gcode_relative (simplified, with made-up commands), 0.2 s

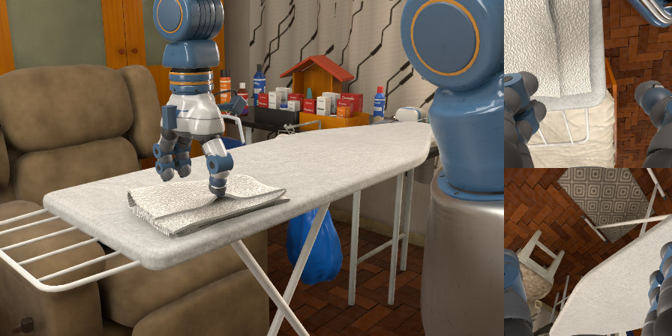R 439 3 1092, 0 0 -100, 0 100 0, 115, tips 0 -72 116, 15 70 117, -15 70 117. L 200 485 972, 0 0 -100, -75 -66 0, 80, tips 0 52 116, 15 -51 118, -15 -51 118. Camera -496 401 1179, 96 0 -28, 0 -100 -1

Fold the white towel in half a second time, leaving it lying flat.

T2 G91 G1 X3.4 Y7.3 Z-9.3 A1.8 B-2.6 C-0.6 S73.9
T2 M100 (thumb) 0.0 -6.5 0.5
T2 M100 (index) -0.1 4.7 0.1
T2 M100 (middle) -0.2 5.2 0.5
